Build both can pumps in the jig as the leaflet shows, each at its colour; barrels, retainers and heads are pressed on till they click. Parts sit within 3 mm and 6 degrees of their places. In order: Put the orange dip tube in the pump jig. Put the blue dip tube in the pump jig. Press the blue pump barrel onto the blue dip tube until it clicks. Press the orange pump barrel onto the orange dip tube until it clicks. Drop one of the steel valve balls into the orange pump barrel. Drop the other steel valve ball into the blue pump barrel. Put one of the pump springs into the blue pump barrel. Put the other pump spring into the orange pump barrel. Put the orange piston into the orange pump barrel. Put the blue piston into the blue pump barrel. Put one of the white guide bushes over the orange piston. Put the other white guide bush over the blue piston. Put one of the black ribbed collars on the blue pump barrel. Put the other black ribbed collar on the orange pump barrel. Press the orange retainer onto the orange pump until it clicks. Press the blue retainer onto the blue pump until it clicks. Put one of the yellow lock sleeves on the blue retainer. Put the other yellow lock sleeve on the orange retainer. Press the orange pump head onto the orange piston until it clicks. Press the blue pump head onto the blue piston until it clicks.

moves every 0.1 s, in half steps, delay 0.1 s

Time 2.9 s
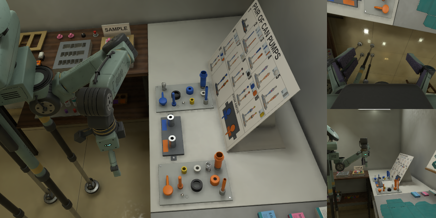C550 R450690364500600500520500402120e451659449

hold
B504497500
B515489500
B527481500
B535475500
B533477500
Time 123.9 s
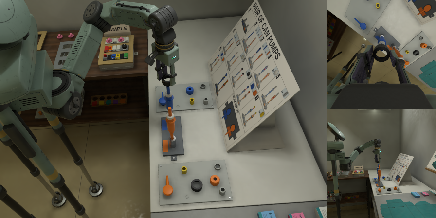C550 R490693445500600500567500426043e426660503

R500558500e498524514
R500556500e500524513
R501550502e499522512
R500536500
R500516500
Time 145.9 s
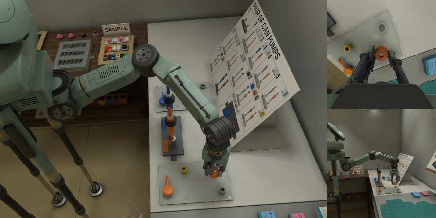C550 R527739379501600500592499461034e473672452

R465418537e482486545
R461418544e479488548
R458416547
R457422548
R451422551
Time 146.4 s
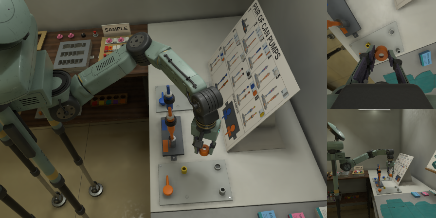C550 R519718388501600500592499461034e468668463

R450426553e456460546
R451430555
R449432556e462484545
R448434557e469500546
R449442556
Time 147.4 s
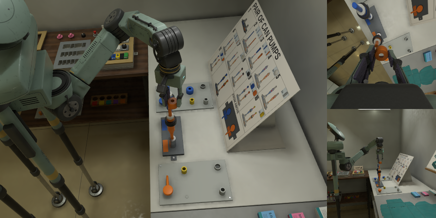C550 R493688416501600500592499461034e447659487

R493544508
R497546504
R500534500
R500514500
R500504500
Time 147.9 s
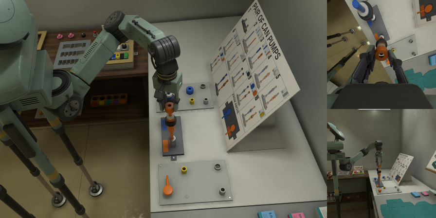C550 R491698418500600500592500461034e446664491

hold
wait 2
R500502500
R500504500
R500508500
R500510500
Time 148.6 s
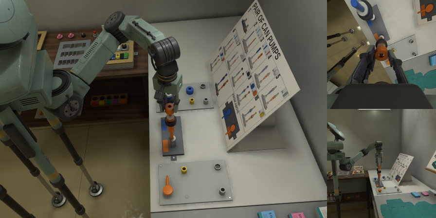C550 R491699418500600500592500461034e446665492

R500512500
R500512500
R500512500
R498510501
R498510501
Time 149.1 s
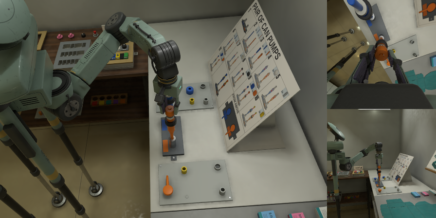C550 R491702418500600500592500461034e446666492

R500510500
R500512500
R500512500e496498502
R500510500
R500508500
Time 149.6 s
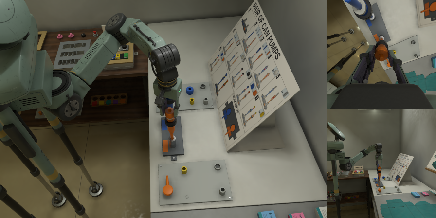C550 R491705418500600500592500461034e446667493

R502508499
R502510499
R500510500
R500508500
R500500500
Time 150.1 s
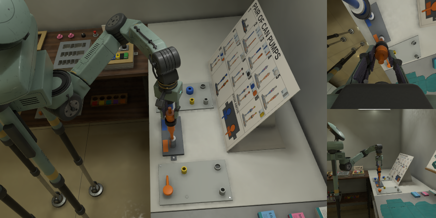C550 R491707418500600500592500461034e446668494

R500498500
hold
hold
hold
hold
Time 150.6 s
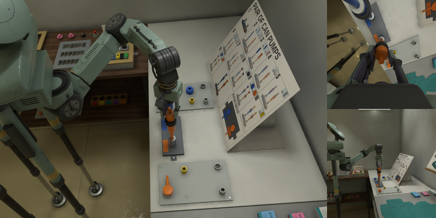C550 R491707418500600500592500461034e446668494

R500494500
R500490500
hold
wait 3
R500502500
R500504500
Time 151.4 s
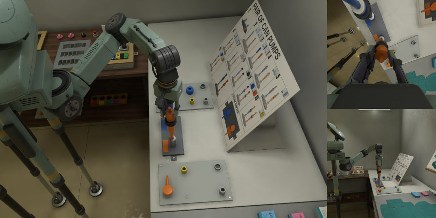C550 R491706418500600500592500461034e446667493

R500508500
R500510500
R500510500
R500510500
R500510500
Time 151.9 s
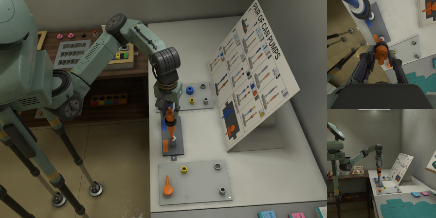C550 R491708418500600500592500461034e446669494

R500508500
hold
hold
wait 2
R500502500
R500506500
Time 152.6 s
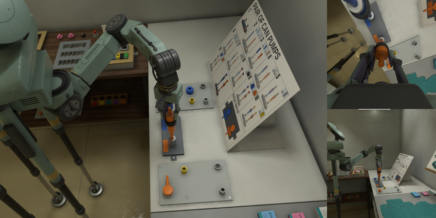C550 R491710418500600500592500461034e446669494

R500508500
R501512502
R501516502
R501522502
R500526500
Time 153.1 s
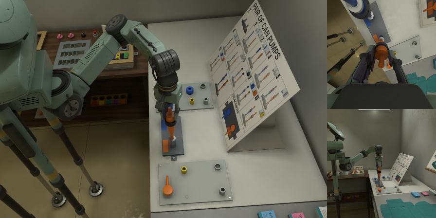C550 R491710418500600500592499461034e446670494

R503530501
R503534501
R503502501
R503500501
hold
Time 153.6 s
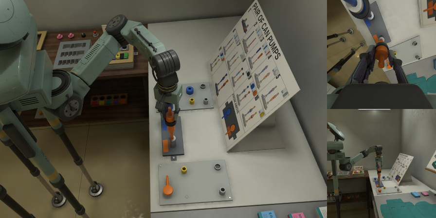C550 R491710418500600500592500461034e447670494

hold
hold
hold
R500498500500500500516
hold
R500498500
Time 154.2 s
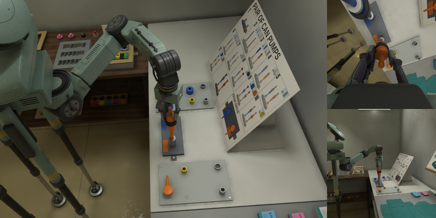C550 R491710418500600500592500461036e447670494

R500498500
hold
hold
hold
hold
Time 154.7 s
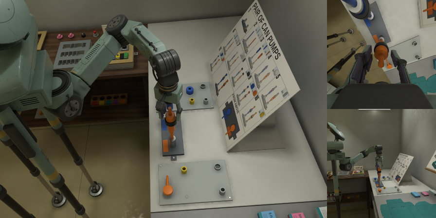C550 R491710418500600500592500461050e447670494

R500498500
R500480500
R500456500
R498434501
R500420500
R500426504e492462484
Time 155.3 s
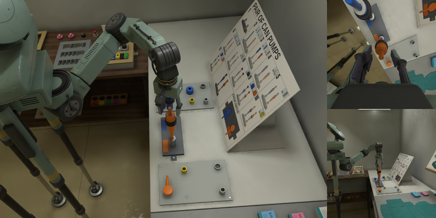C550 R491701418500600500592500461050e446666492

R503444512500502500500
R506460522
R509470531500502500500
R511482541500504500500
R516492550
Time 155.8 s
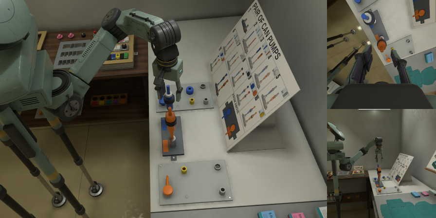C550 R493686424500600499591500459050e443661492

R520506559502504499500
R523518569502506499500e480518528
R524528577501506502500e462504532
R526538585500506500500e460508533
R524544586500506500500e470528535
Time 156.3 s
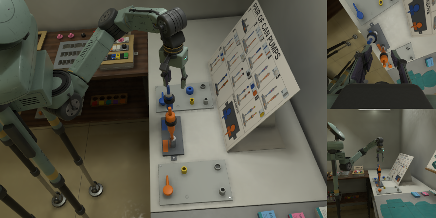C550 R498689440500600500590500455050e438664498

R526548585500508500500e471524532
R527554587502508499500e466512526
R525554583502508499500e472518525
R524558582502508499500e483532524
R525562579500508500500e486536522
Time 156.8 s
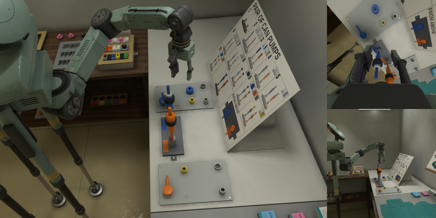C550 R505704466500600500586500448050e429672507

R523564574500508500500e481516516
R520564568502506499500e482510513
R517566563502506499500e488522512
R516568555499506498500
R515570548501506497500
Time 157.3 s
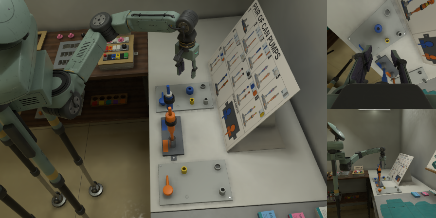C550 R510720483499600500582500443050e426676510

R514568538502504499500
R510568529502504499500
R507566519500504500500e497530508
R502560513500502500500e498524505
R502550508e498522505
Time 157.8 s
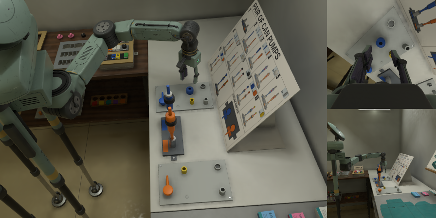C550 R513741494500600499579500439050e426688513

R502528504
R500510500500502500500
hold
hold
R500522500
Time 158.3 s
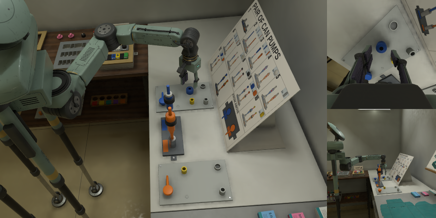C550 R514746494500600500579500438050e426690513

R500544500
R500550500
R500544500
R500526500
hold
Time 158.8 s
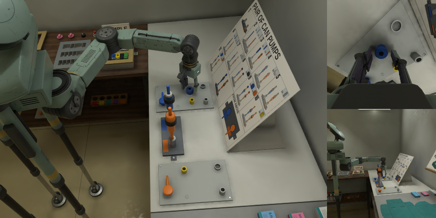C550 R514756494500600500579500439050e426696514

hold
hold
R500500500500500500470
hold
hold
hold
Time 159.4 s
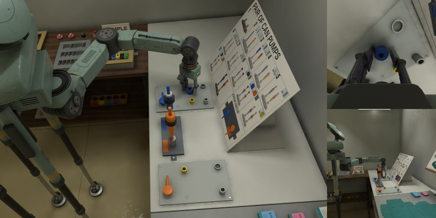C550 R514757494500600500579500439045e426696514

hold
hold
hold
hold
hold
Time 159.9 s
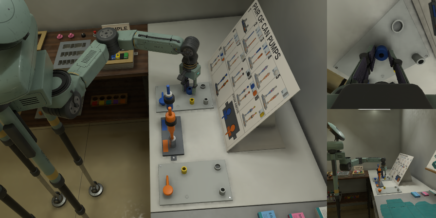C550 R514757494500600500579500439034e426696514

hold
R498488496e498486501
R496468493
R491444482
R484424468
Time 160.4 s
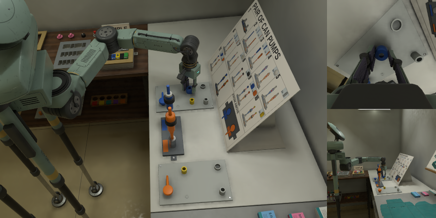C550 R513754493500600500579500439034e425694514

R478414455e492452497
R475414450500500500500e493448495
R474412446e494448492
R472416447
R474414446
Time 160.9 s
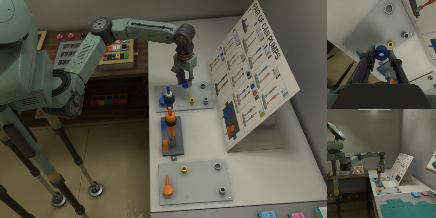C550 R508731482501600500579500439034e423682513

R474416446
R473416444e503452483
R472418443e504450480
R471418441e505452478
R471422441e506454477
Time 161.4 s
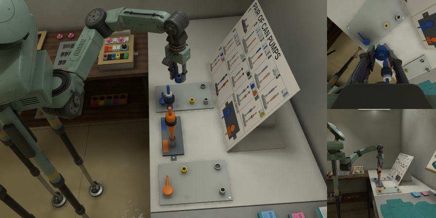C550 R500707466501600500579500439034e423669509

R471428441e506456477
R472436443
R475456450
R479476457
R485502469
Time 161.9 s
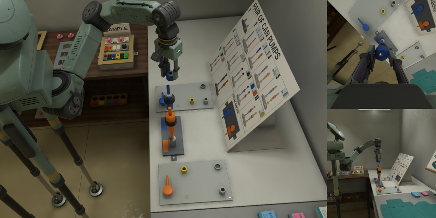C550 R492689450500600500579500439034e425657502

R492524479
R495540489
R498544496
R500534500e497510508
R501518502
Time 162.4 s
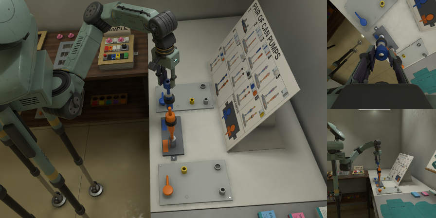C550 R490696446500600500579500439034e425660503

hold
hold
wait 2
R498500501
R498504501
R500508500
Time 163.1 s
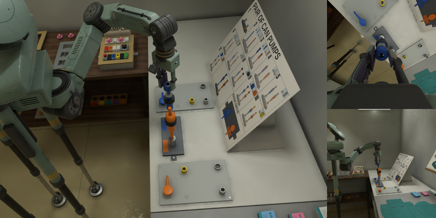C550 R490698446500600500579500439034e425661504

R500512500
R500512500
R500510500
R500512500
R500512500
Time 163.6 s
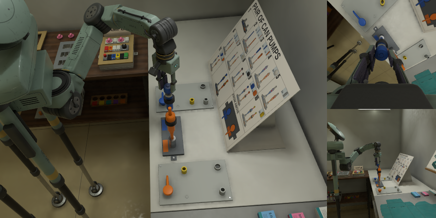C550 R490701446500600500579500439034e425662505

R500512500
R500512500
R500510500
R500510500
R500510500
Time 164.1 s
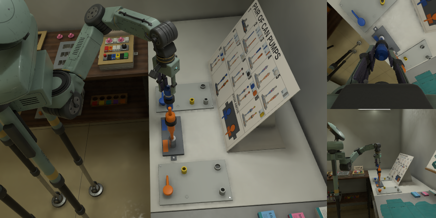C550 R490704446500600500579500439034e425664505

R501510502
R501508502
R500510500
R499510498
R500510500
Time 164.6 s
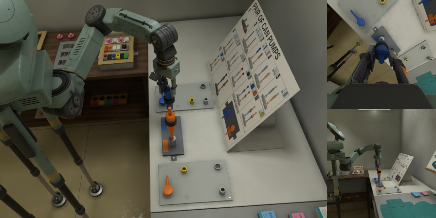C550 R490707446500600500579500439034e425665506

R500508500
R500508500
R500508500
hold
hold
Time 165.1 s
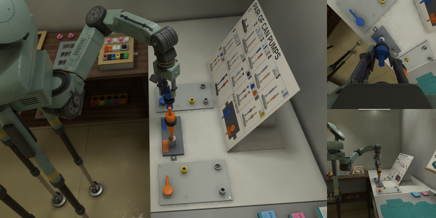C550 R490709446500600500579500439034e425666507

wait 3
R500502500
R500504500
R500508500
R499510498
R500514500
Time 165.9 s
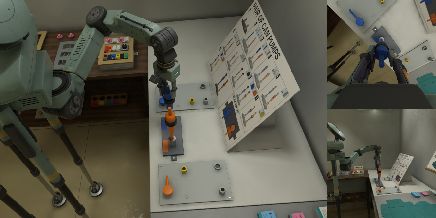C550 R490710446500600500579500439034e425666507

R502520499e498500501
R500524500
R501528502
R501532502
R503536501
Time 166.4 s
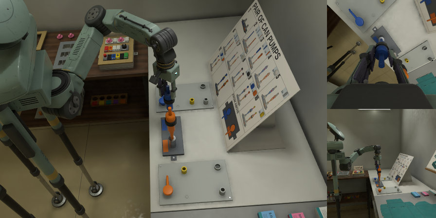C550 R490710445501600500579499439034e425666507

R503500501
hold
hold
hold
hold
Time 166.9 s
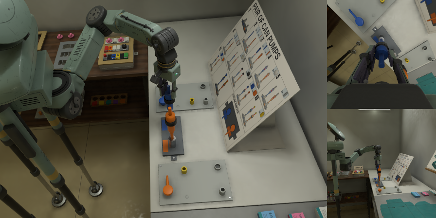C550 R490710446500600500579500439034e425666506

hold
R500498500500500500512
hold
R500498500
R500498500
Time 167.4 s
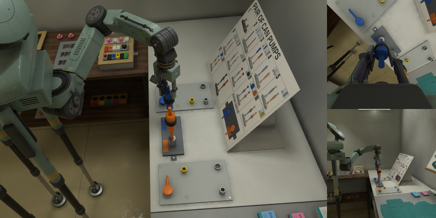C550 R490710446500600500579500439042e425666506

hold
hold
hold
hold
R500490500
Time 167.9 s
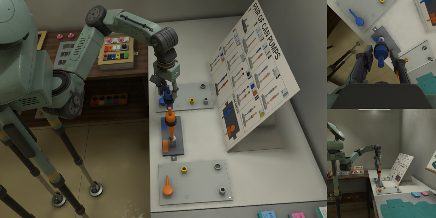C550 R490710446500600500579500439046e425666506

R500468500
R500446500
R500432500e498466483
R504440505
R512470514
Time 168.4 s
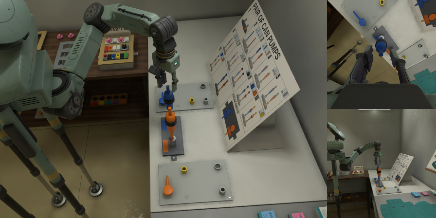C550 R490696446500600500579500439046e425660503

R522508527
R534542541
R542566549
R543578552e506542517
R543584552e505542515
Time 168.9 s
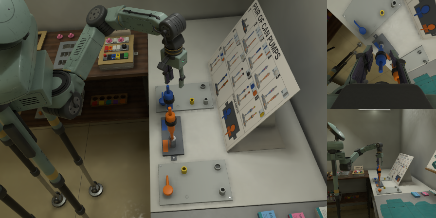C550 R499708457500600499579500439046e427668506

R542584553e507544514
R543586550e511546513
R542584549e512544510
R538586546e511546508
R535590545e511548508
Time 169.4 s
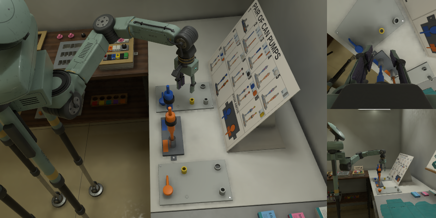C550 R510731471499600499579500439046e430680509

R529582537e507542505
R520566523
R510542511
R504520503
R501504502
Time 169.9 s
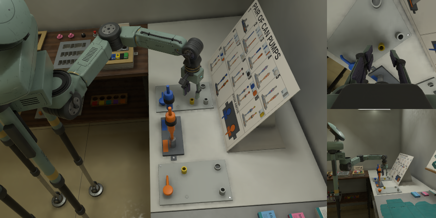C550 R515746476500600499579500439046e431688510

hold
hold
R500522500500500500490
R500544500
R500552500
R500542500e501516502
